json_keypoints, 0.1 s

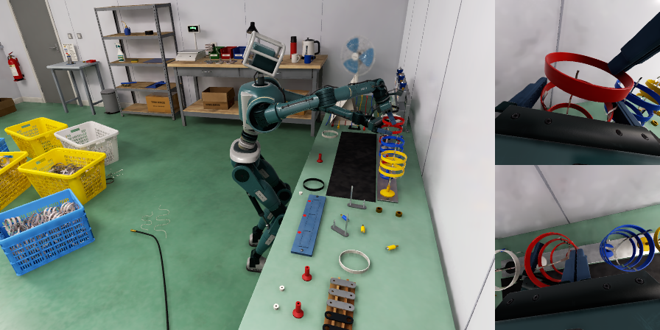R 696 -167 261, 48 -11 -87, -23 -97 0, 1. L 724 -125 201, 76 -65 -9, -65 -76 2, 110. Base. Camera 114 -1762 887, -9 88 -47, 100 7 -6
{"right": {"points": [638.9, -153.6, 365.8, 698.9, -156.8, 261.3, 693.9, -177.5, 261.3]}, "left": {"points": [633.0, -47.6, 211.9, 681.9, -174.6, 202.1, 766.1, -75.7, 200.1]}, "base": [0.0, 0.0, 0.000]}

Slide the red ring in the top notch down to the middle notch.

{"right": {"points": [638.9, -153.7, 366.1, 698.7, -157.5, 261.6, 694.0, -177.0, 261.6]}, "left": {"points": [633.0, -47.8, 211.9, 685.2, -171.0, 202.0, 762.8, -79.5, 200.1]}, "base": [0.0, -0.2, 0.000]}
